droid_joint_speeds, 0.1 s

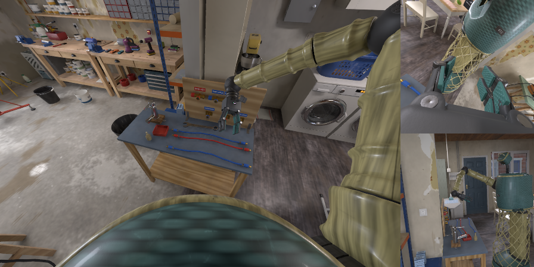R joints 124 27 35 101 -12 -95 21, 554 -134 1173, -88 13 -46, -2 95 31, 60. Torso joints 777. Head 0 49. Camera 128 0 1623, 66 0 -75, 0 -100 0

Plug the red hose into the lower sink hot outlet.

[-0.05, -0.10, 0.03, -0.02, -0.58, 0.02, -0.43, 0.47, 0.000, 0.00, 0.00]
